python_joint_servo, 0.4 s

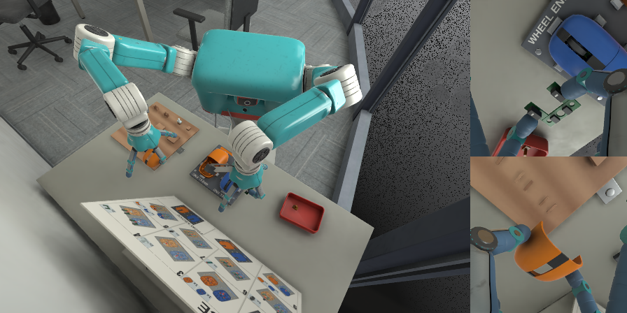R joints 138 64 -101 89 124 -92 -14, 522 -220 63, 0 0 -100, 45 89 0, 51, tips 0 -32 123, 88 0 115, 0 33 123, -88 0 115. L joints 142 32 -112 57 -42 89 -79, 574 64 59, -1 0 -100, -56 -83 0, 34, tips 0 24 111, 89 0 114, 0 -24 110, -88 0 115. Torso joints 138. Base. Camera 844 75 644, -53 -8 -84, -18 98 2
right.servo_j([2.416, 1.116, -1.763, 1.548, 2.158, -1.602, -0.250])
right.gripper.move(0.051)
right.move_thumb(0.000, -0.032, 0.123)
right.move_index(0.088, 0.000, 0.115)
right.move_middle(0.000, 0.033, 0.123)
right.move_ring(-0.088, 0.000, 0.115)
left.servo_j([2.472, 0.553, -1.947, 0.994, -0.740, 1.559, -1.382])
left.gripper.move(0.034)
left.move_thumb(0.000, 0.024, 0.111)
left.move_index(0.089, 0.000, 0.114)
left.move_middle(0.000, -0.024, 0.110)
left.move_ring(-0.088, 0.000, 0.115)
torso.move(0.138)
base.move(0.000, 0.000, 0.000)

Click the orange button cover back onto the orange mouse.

right.servo_j([2.503, 1.204, -1.713, 1.852, 2.217, -1.572, -0.009])
right.gripper.move(0.036)
right.move_thumb(0.000, -0.027, 0.123)
right.move_index(0.087, 0.000, 0.115)
right.move_middle(0.000, 0.027, 0.122)
right.move_ring(-0.090, 0.000, 0.114)
left.servo_j([2.522, 0.375, -1.899, 0.954, -0.686, 1.550, -1.139])
left.gripper.move(0.019)
left.move_thumb(0.000, 0.022, 0.110)
left.move_index(0.086, 0.000, 0.116)
left.move_middle(0.000, -0.021, 0.109)
left.move_ring(-0.091, 0.000, 0.114)
